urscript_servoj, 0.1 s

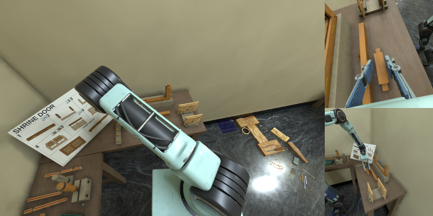R joints -55 66 -10 83 -26 57 -34, 445 249 56, 15 -58 -80, -98 -22 -3, 38. Torso joints 425. Base. Camera -6 133 793, 60 -2 -80, -3 -100 0
servoj([-0.9520, 1.1519, -0.1710, 1.4435, -0.4459, 0.9882, -0.5976])
rq_move(185)
set_torso([0.425])
set_base([0.000, 0.000, 0.0000])

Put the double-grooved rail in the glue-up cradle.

servoj([-0.9504, 1.1923, -0.1682, 1.4178, -0.4463, 0.9747, -0.5866])
